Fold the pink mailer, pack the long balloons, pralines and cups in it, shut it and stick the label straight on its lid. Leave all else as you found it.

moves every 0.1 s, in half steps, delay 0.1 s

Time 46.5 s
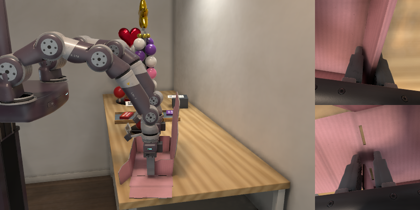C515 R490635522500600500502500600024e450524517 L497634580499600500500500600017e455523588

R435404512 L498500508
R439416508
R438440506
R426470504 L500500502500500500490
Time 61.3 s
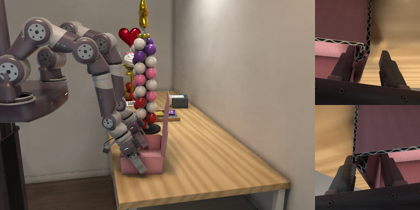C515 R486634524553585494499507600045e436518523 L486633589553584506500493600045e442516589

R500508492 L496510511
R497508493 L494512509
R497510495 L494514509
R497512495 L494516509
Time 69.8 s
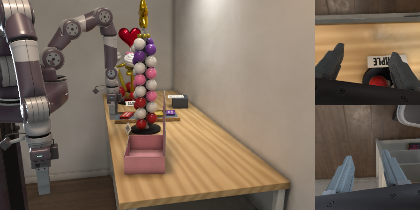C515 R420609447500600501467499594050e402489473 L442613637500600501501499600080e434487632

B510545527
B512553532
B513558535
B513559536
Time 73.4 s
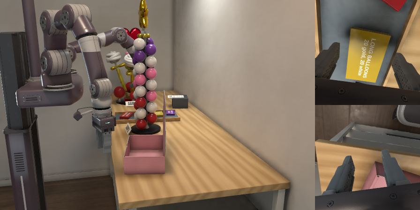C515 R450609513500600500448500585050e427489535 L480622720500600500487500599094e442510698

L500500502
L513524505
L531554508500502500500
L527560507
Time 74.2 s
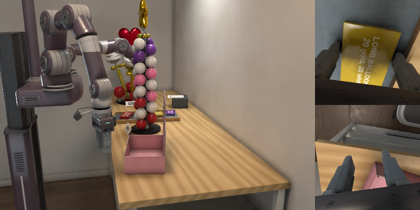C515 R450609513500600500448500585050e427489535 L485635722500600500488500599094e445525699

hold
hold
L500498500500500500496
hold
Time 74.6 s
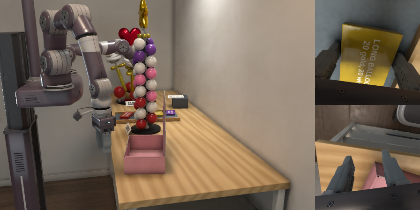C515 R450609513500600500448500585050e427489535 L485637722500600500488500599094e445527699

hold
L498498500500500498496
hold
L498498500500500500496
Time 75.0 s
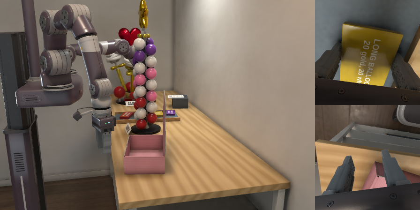C515 R450609513500600500448500585050e427489535 L485637721500600500488500599086e445527699

hold
hold
L498498500500500500496
L498488502
L498472502
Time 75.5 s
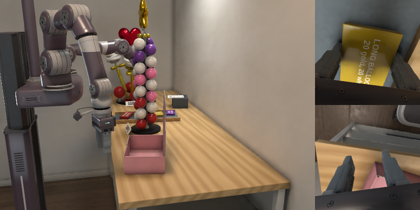C515 R450609513500600500448500585050e427489535 L485636721500600500488500599084e445527699

L498444500
L498422500
L498438500
L498472500
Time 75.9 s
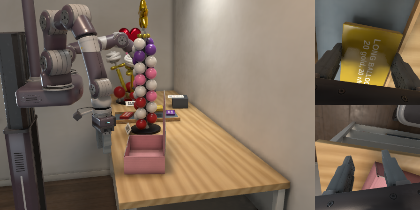C515 R450609513500600500448500585050e427489535 L485624722501600501488500599084e444517698

hold
hold
hold
hold
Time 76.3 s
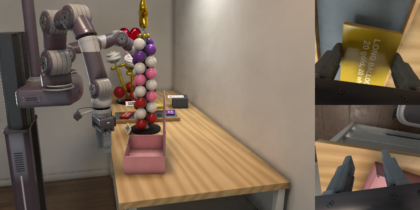C515 R450609513500600500448500585050e427489535 L485623722500600500488500599084e444515698

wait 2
L474464487500524500500
L446436473500548500500
L424446461500554500500
L408474449498554502500
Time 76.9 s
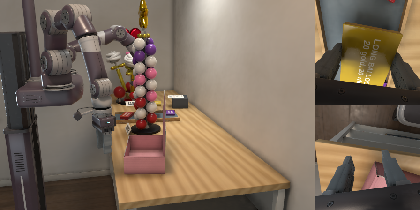C515 R450609513500600500448500585050e427489535 L480616719501600501506499600084e441505697

L393490442498556502500
L384496436500556502500
L381498434500556502500
L387498433500556502500
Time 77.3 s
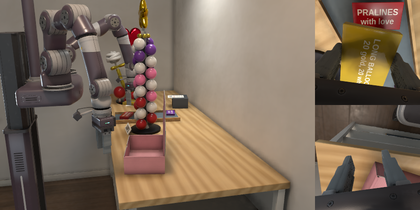C515 R450609513500600500448500585050e427489535 L458613707501600500546499589084e435491693

L404496428500554502500
L424498420498554502500
L447498408500556502500
L467498398500556500500
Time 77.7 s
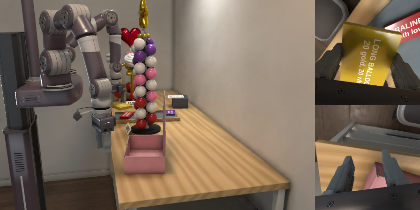C515 R450609513500600500448500585050e427489535 L438613691500600500578500563084e433486688

L486498383498556500500
L498500375498554500500
L503500370498556500500
L510498369496552499500
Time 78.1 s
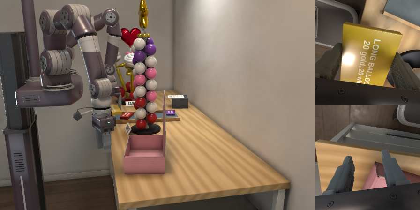C515 R450609513500600500448500585050e427489535 L435613666500600501597500525084e439486665

L521498374496532499500
L530500380
L535500387
L538500389496500497500
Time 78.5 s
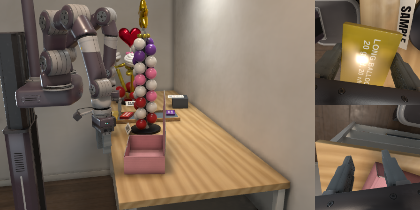C515 R450609513500600500448500585050e427489535 L439613637500600501600500501084e436486638

L545500395
L550500402
L562498402496500497500
L572498404
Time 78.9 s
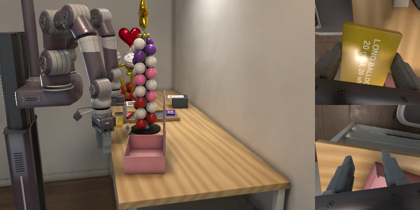C515 R450609513500600500448500585050e427489535 L448613615501600500600499500084e432489624

L578498403
L578498403
L581500402496498497500
L580500404
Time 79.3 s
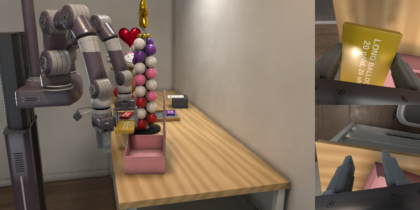C515 R450609513500600500448500585050e427489535 L465613594501600499600499500084e434497617

L575500409497500495500
L567504419495500495500
L551518439
L532536460
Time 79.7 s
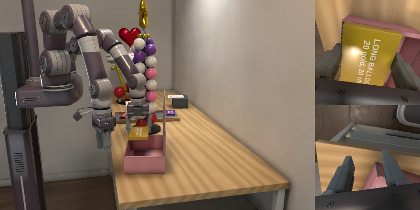C515 R450609513500600500448500585050e427489535 L481614574503600498600497500084e437514610

L516566479
L505588493497500495500
L502580498
L500556500
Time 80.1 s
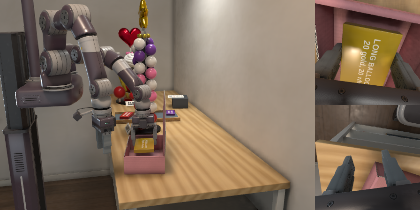C515 R450609513500600500448500585050e427489535 L486628568504600497600496500084e438533608

L498534502498498498500
L498518502
L499508504
hold
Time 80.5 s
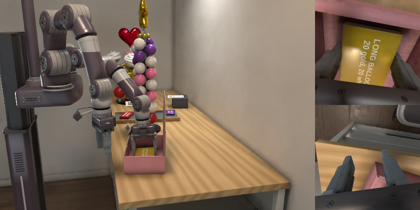C515 R450609513500600500448500585050e427489535 L486637568505600496600495501084e437543608

hold
L498498502
L498498502498500500510
hold
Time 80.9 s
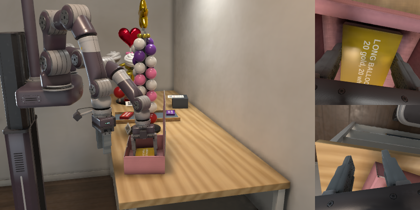C515 R450609513500600500448500585050e427489535 L486637568505600496600495501084e437543608

hold
hold
L498488502
L498442502
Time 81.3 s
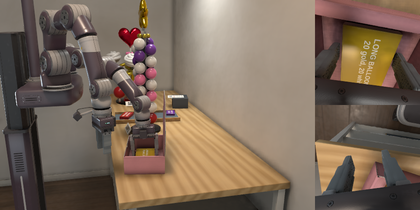C515 R450609513500600500448500585050e427489535 L486637568505600495600495501094e437543608

L498396502502500500500
L495388507502500502500
L487404516502500502500
L471438535
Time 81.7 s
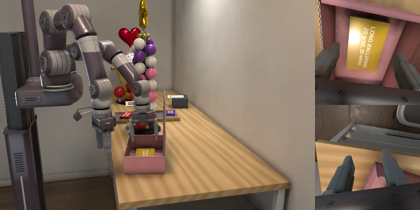C515 R450609513500600500448500585050e427489535 L485617569505600496600495501094e438525608

L452466556504500503500
L433488579
L419498598
L412502607502500502500
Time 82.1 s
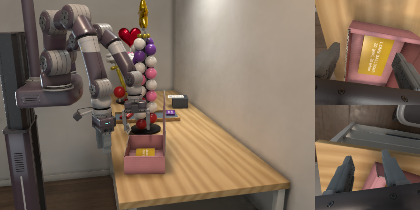C515 R450609513500600500448500585050e427489535 L474612582504600497600496501094e435506612

L410502606503500505500
L410502606
L414502605504500503500
L420502605504500503500
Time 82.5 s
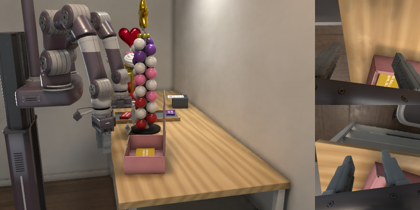C515 R450609513500600500448500585050e427489535 L456613605503600497600497501094e432492621

L433502601
L448500598504500503500
L461500596
L464500599
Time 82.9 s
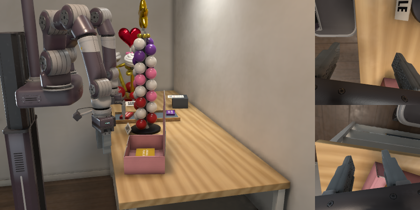C515 R450609513500600500448500585050e427489535 L443613626502600499600498501094e432487630

L461498613502500502500
L463498625502502502500
L471500625502504502500
L481500618502508500484
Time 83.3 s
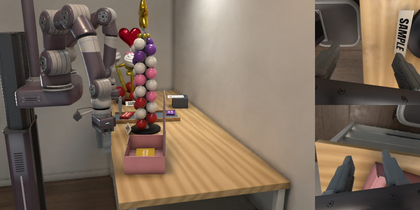C515 R450609513500600500448500585050e427489535 L436613651500600499600500499094e435486649

L486500613502508500500
L492500611502508500500
L503500609502508500500
L516500605502508500500
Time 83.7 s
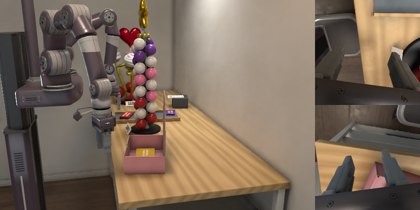C515 R450609513500600500448500585050e427489535 L433613676500600499600500493078e434486674

L528500603502510500500
L541498604502510498500e479506557
L549498603502508498500
L553500604500508498500
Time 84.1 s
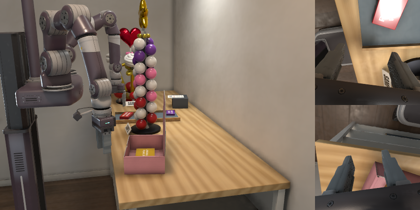C515 R450609513500600500448500585050e427490535 L440614698500600500599500486078e430488691

L544510596500508500500
L540524587502508500500
L539544583502510498500
L531548569502508498500
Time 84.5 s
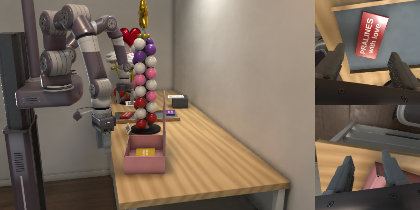C515 R450609513500600500448500585050e427490535 L450617718499600499598500480078e429494701

L517528538
hold
L498498502
hold
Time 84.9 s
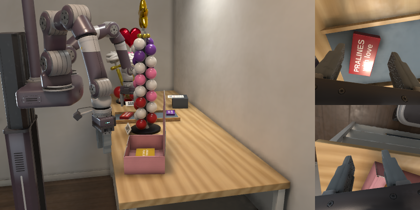C515 R450609513500600500448500585050e427490535 L453622725500600500598500478078e430502706

L495510493500500500496
L487538475500502500500
L484556466500502500496
L490552478
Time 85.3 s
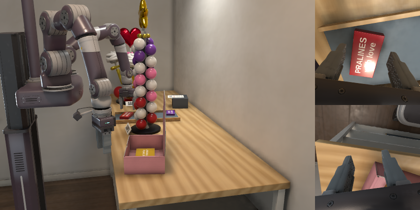C515 R450609513500600500448500585050e427490535 L451628722500600500597500477070e432505706

L495538493
L496528499
L498518502
hold
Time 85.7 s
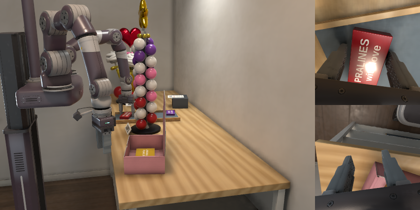C515 R450609513500600500448500585050e427490535 L451636720500600500597500477070e434512707

L498500500
L498498500500500500496
hold
L498498500
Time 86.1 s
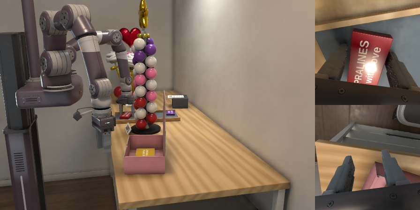C515 R450609513500600500448500585050e427490535 L451637720500600500597500477066e434514707

L498498500500500500496
hold
L498498500500500500496
hold
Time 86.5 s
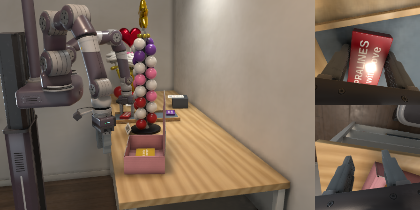C515 R450609513500600500448500585050e427490535 L451637720500600500597500477058e434513707

L498500500500500500496
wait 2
L498498500
L498488500500500500506
L498474500
